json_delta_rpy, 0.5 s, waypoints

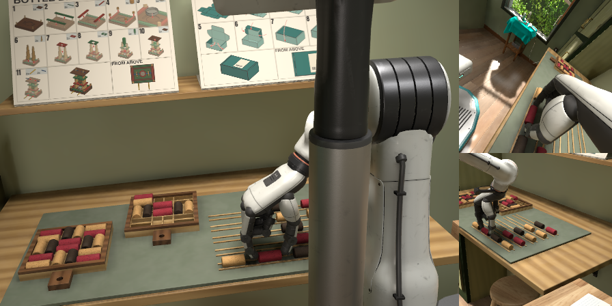R 458 44 38, 0 0 -100, 12 99 0, 30, tips 21 31 177, 21 103 178, 9 61 105, -14 57 94, -31 56 84. Base. Camera -401 340 629, 90 -23 -36, -27 -96 -6

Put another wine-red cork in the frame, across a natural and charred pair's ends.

{"arm": {"position": {"x": 0.2, "y": 1.1, "z": 14.4}, "rotation": {"roll": 0.0, "pitch": -0.2, "yaw": 0.0}, "grip": 0.09, "thumb": {"thumb_x": 2.8, "thumb_y": 32.3, "thumb_z": -8.5}, "index": {"index_x": 4.2, "index_y": -31.9, "index_z": -8.3}, "middle": {"middle_x": 0.1, "middle_y": 0.1, "middle_z": -7.5}, "ring": {"ring_x": 0.1, "ring_y": -0.1, "ring_z": -6.7}, "little": {"little_x": 1.6, "little_y": 1.1, "little_z": -5.8}}, "base": {"forward": 0.0, "left": 0.1, "turn_left": 0.0}}
